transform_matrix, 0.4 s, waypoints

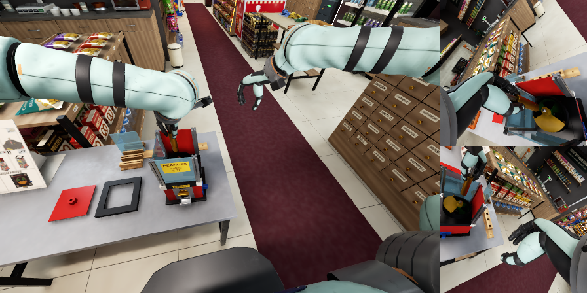R 505 -194 381, 0 1 -100, 81 59 1, 29, tips 12 18 105, 18 60 106, 3 60 105. L 477 50 328, 0 0 -100, -82 -57 0, 12, tips 13 -26 105, 18 -52 105, 3 -49 105. Base. Head -12 45. Camera 108 -18 669, 64 -15 -75, -21 -98 1
right matrix: -0.588 0.809 0.004 0.505 0.809 0.588 0.007 -0.194 0.003 0.007 -1.000 0.381; gripper: 0.029; thumb: 0.012 0.018 0.105; index: 0.018 0.060 0.106; middle: 0.003 0.060 0.105
left matrix: 0.573 -0.820 -0.001 0.477 -0.820 -0.573 0.004 0.050 -0.004 -0.001 -1.000 0.328; gripper: 0.012; thumb: 0.013 -0.026 0.105; index: 0.018 -0.052 0.105; middle: 0.003 -0.049 0.105
base: 0.000 0.000 0.000
head: -0.208 0.787

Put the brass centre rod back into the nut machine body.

right matrix: -0.502 0.865 -0.001 0.510 0.865 0.502 -0.001 -0.230 0.000 -0.001 -1.000 0.383; gripper: 0.030; index: 0.018 0.061 0.106
left matrix: 0.571 -0.821 0.001 0.477 -0.821 -0.571 0.000 0.050 0.000 -0.001 -1.000 0.298; gripper: 0.000; thumb: 0.015 -0.041 0.100; index: 0.017 -0.039 0.101; middle: 0.003 -0.048 0.104
base: 0.000 0.000 -0.001
head: -0.206 0.787
